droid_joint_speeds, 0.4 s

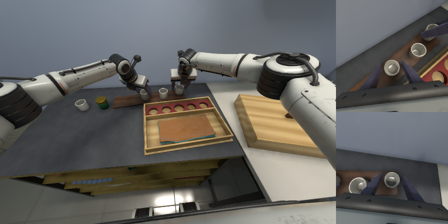R joints 92 13 -107 52 -99 56 -134, 731 -135 53, 49 0 -87, -1 -100 0, 71. L joints 85 19 -92 60 79 -57 19, 699 79 53, 44 -22 -87, -44 -90 0, 71. Torso joints 284. Base. Camera 149 -8 472, 67 -6 -74, -9 -100 0

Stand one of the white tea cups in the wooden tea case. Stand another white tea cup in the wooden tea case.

[-0.01, 0.00, 0.00, 0.00, -0.01, -0.01, 0.00, 0.64, -0.01, 0.00, 0.00, -0.02, 0.00, 0.01, -0.01, 0.64, 0.000, 0.000, 0.000, 0.000]
